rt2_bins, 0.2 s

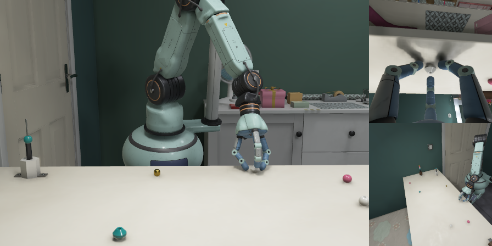R 419 184 22, 47 -7 -88, 56 79 24, 36, tips 0 -26 146, 22 13 147, -23 13 147. Base. Camera 1399 -231 349, -96 20 -19, 21 98 -1

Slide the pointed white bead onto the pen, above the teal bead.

0 128 128 126 128 128 128 193 128 129 128 126 127 128 129 127 128 128 128 128
